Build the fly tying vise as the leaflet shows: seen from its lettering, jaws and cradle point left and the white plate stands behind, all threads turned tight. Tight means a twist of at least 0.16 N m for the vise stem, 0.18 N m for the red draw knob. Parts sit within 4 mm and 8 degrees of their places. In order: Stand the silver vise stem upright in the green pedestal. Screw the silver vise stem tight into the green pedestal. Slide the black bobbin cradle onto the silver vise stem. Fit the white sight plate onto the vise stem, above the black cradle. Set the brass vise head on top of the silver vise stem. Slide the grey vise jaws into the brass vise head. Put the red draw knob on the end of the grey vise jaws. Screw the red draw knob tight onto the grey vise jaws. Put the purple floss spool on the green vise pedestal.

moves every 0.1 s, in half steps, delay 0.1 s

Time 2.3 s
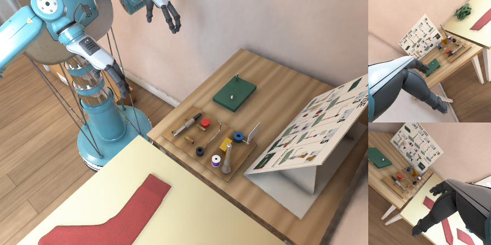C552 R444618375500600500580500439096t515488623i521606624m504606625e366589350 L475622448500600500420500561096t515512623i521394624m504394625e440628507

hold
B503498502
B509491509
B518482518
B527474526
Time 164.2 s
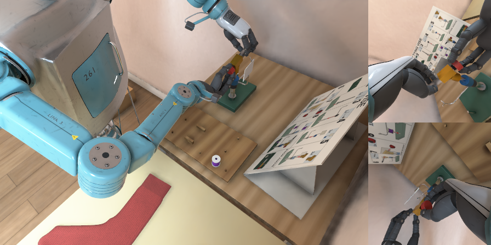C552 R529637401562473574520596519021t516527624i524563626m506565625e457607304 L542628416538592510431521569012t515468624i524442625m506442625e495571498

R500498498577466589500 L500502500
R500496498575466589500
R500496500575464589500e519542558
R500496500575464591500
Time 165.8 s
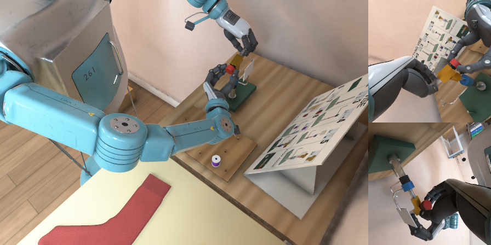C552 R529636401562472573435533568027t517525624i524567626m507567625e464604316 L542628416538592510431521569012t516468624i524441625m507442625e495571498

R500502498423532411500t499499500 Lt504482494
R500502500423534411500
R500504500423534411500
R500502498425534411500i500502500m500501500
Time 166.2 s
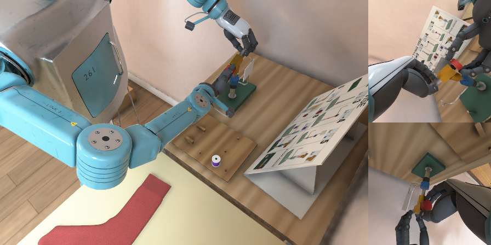C552 R529636401562472574492591541031t516523624i524569625m507570625e460598305 L542628416538592510431521569012t516468624i524441625m507442625e495571498

R502500498425534411500
R504498497425536409500t499500500
R502498500427536408500
R500502500427534410500
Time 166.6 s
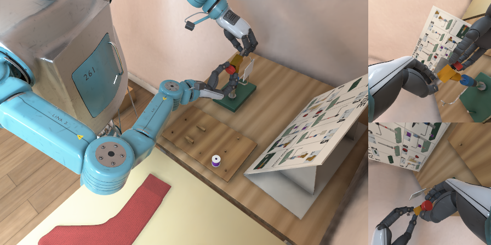C552 R529636400561473574556581483032t516523624i524570625m507570625e457611307 L542628416538592510431521569012t516468624i524441625m507442625e495571498

R500504502427534410500
R500504502427534410500
R498502502432532416500
R498500502457522446500
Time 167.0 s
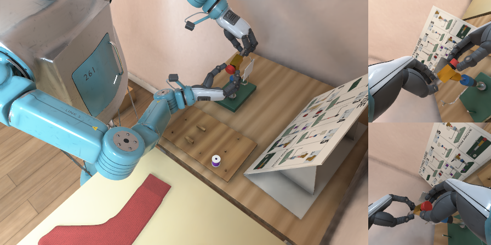C552 R529636400561473574579522443032t515523624i524570625m507571625e459620319 L542628416538592510431521569012t516468624i524441625m507442625e495571498

R498500502484508478500
hold
hold
hold
hold
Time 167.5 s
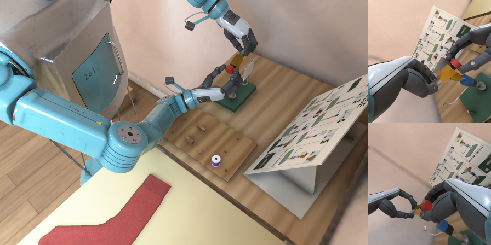C552 R529636401561472574575491434032t515523624i524570625m507571625e459622325 L542628416538592510431521569012t516468624i524441625m507442625e495571498

hold
R502500498
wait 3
Rt500505500i500496500m500495500
R500500500500500502500
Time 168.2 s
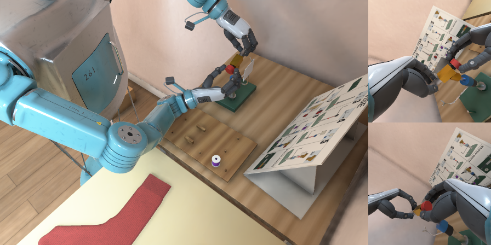C552 R529636400561472574575491434032t515523624i524570625m507571625e459622325 L542628416538592510431521569012t516468624i524441625m507442625e495571498

Rt500505500i500496500m500495500
R502498500502500502500t500499500i500496500m500495500
R502498500505498503500i500496501m499500500
R500500500505498507500i500496501
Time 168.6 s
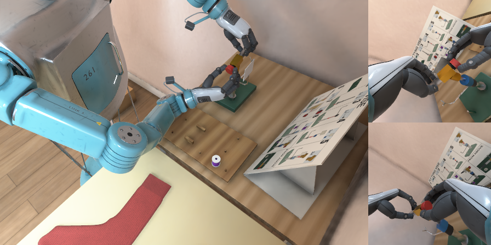C552 R529636400562472573575493434026t515524625i524565625m507565626e459622324 L542628416538592510431521569012t516468624i524441625m507442625e495571498

R500500500510496513500i500495500
R500500500520490525500i500493500
R500500500542480550500t500506499i499497499m500497499
R502502500563472575500t501509498i499496498m500496498e493472446
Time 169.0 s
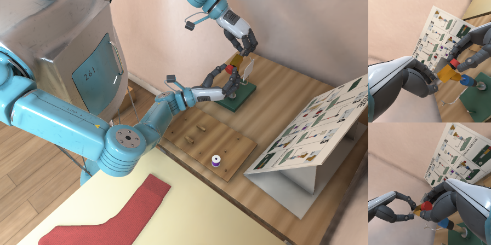C552 R529636400562472573577506437025t515524625i525562626m506566626e459622322 L542628416538592510431521569012t516468624i524441625m507442625e495571498

R500502500573466588500t501510498m500495499
R498502502575464591500t501510498i499496498m500495498
R498502502575464591500t501511497i499495498m500494498
R498502502573464592500t501512497i499494498
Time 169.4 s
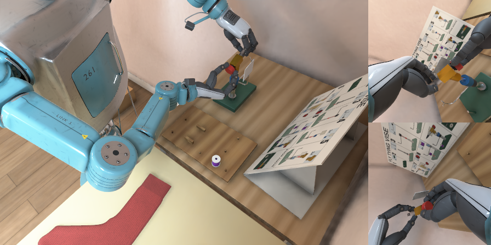C552 R530636400562472573557580482021t515527624i524561625m506566625e457615310 L542628416538592510431521569012t516468624i524442625m507441625e495571498

R496502503573464592500t501513497i498493498m500493498
R496500503575466591500t501513497m500492497
R498498500575466591500
R498496500575464589500i499492498
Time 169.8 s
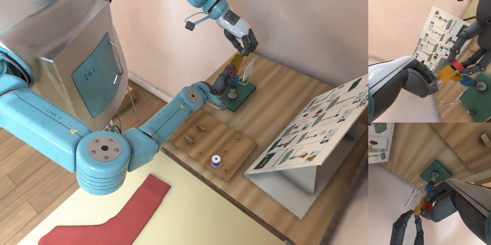C552 R529637401562473573503594533021t515528624i524561625m506566625e458602304 L542628416538592510431521569012t516468624i525442625m507441625e495571498

R500494500575464589500
R498494500577464591500
R498494500577464591500e510580565
R498494498572468584500t500511497i497490496m499490496
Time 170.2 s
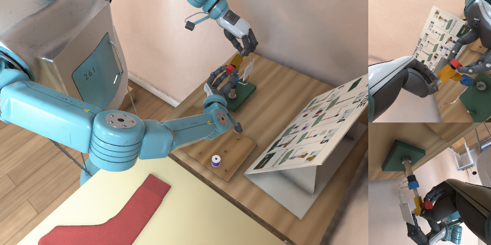C552 R530637401562473574435535567021t516529624i525563626m507567626e464598314 L542628416538592510431521569012t516468624i525441625m507441625e495571498

R498494498547480553500
R498494498519492519500 Lt505481493i498509497
R499494496
hold
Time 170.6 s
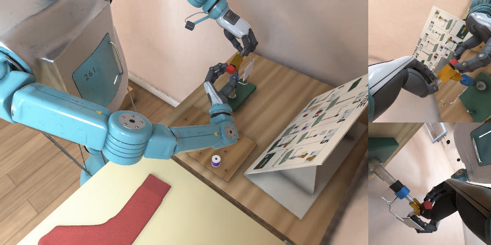C552 R529637401562473574422493562021t518528624i524562625m506565625e464611324 L542628416538592510431521569012t516468624i525441625m507441625e495571498

hold
R500500498500500500500t496512497m500493498
hold
hold
R500498498i499491497
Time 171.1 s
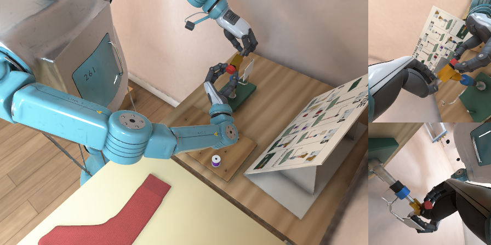C552 R529637401562473574422492562021t517528624i524562625m506565625e464612324 L542628416538592510431521569012t517468624i525441626m507441625e495571498

R500500500500500500500
hold
hold
hold
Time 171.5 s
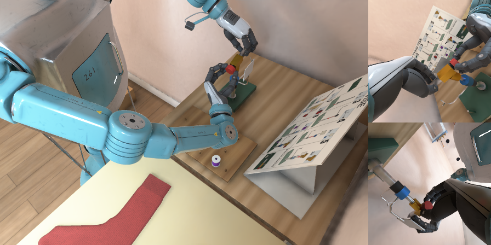C552 R529637401562473574422492562021t516527624i525561625m506565625e464612325 L542628416538592510431521569012t517468624i525441626m507441625e495571498

hold
R499496496497502494500t498506498i499496499m500496498
R499492496494504489500t501500500i500501500m500499500
R501492496485506480500t500499500m500501500
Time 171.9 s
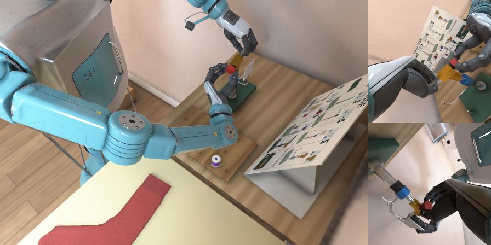C552 R529637401562473574422494563021t516527624i525562625m506565625e464612324 L542628416538592510431521569012t517468624i525441626m507441625e495571498

R501494496475510470500t499499500i500501500m500502500
R500498498455520446500t498498500i500501500m500503500
R500500498437530423500t499497500i499501499m500503500e491430433
R500500498425534413500t499496500i499502499m500503500
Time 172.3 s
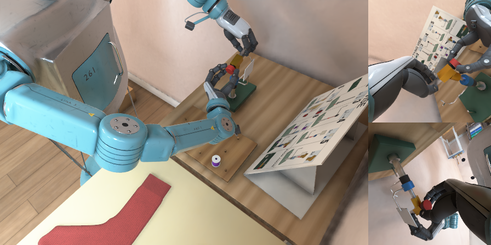C552 R529636401562472574434533568027t517525624i525566626m506568625e464605316 L542628416538592510431521569012t517468624i525441626m507441625e495571498

R500502498423534411500t500498500 Lt503482494
R500502500423534411500
R500504500423534411500m500501500
R502502498423534411500
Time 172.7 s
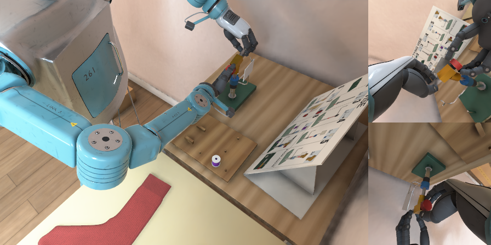C552 R529636401562472574492591541031t516522624i524568625m506570625e460598305 L542628416538592510431521569012t516468624i525441626m507441625e495571499

R502500498425534411500t500501500i500502500
R502500498427534408500t499501500
R502500500427534408500
R500502500427536410500t499500500
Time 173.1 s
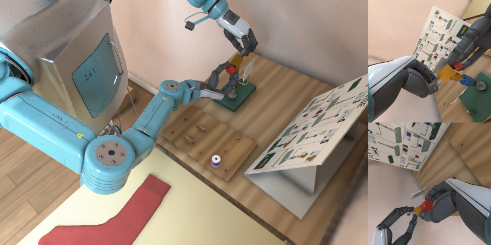C552 R529636400561473574549587491032t516523624i524569625m506571625e458610307 L542628416538592510431521569012t516468624i525441626m507441625e495571498

R500502502427536410500i499501500
R500504502427536410500
R498504502432532416500
R498502502457520446500e507512545
